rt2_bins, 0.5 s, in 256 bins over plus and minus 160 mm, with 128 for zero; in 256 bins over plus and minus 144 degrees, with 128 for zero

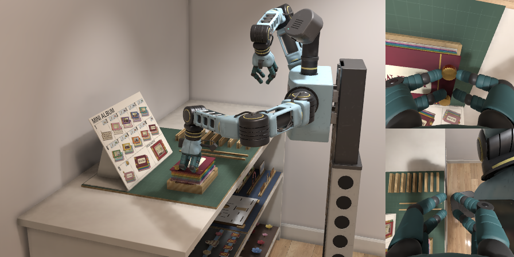R 223 -101 1178, -7 -47 -88, -99 15 0, 11, tips 19 -13 130, 19 14 131, -19 14 131, -19 -14 131. L 455 277 903, 10 0 -100, 2 100 0, 17, tips 19 16 109, 19 -17 110, -19 -13 107, -19 13 107. Base. Camera 57 2023 1669, 20 -93 -32, -98 -21 0

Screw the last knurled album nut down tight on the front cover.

0 128 128 128 128 128 128 230 128 128 128 128 128 128 128 128 128 128 128 128 125 119 128 128 128 98 251 128 127 127 128 129 127 128 129 128 128 126 127 128 128 128
